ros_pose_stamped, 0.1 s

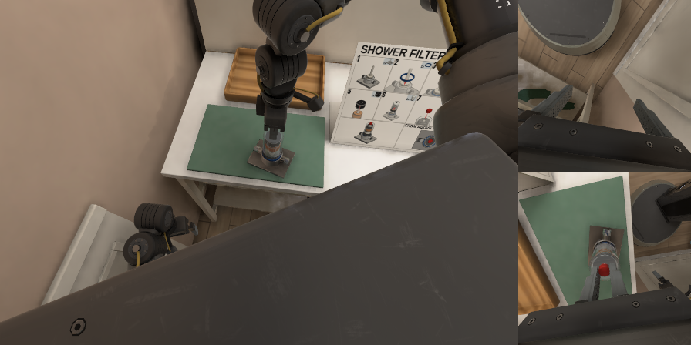R 420 -193 960, 0 0 -100, -88 47 0, 18. L 335 186 665, -4 5 -100, 16 99 4, 110. Camera 107 -24 1439, 40 -16 -90, -38 -93 0
right_pose: {position: {x: 0.4200, y: -0.1930, z: 0.9605}, orientation: {x: -0.517, y: 0.856, z: -0.001, w: 0.001}}
right_gripper: {position: 0.0183}
left_pose: {position: {x: 0.3354, y: 0.1856, z: 0.6654}, orientation: {x: -0.082, y: -0.996, z: -0.021, w: 0.020}}
left_gripper: {position: 0.1100}

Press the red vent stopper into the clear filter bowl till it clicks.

right_pose: {position: {x: 0.4201, y: -0.1932, z: 0.9603}, orientation: {x: -0.521, y: 0.854, z: -0.001, w: 0.001}}
right_gripper: {position: 0.0323}
left_pose: {position: {x: 0.3354, y: 0.1856, z: 0.6652}, orientation: {x: -0.081, y: -0.996, z: -0.021, w: 0.020}}
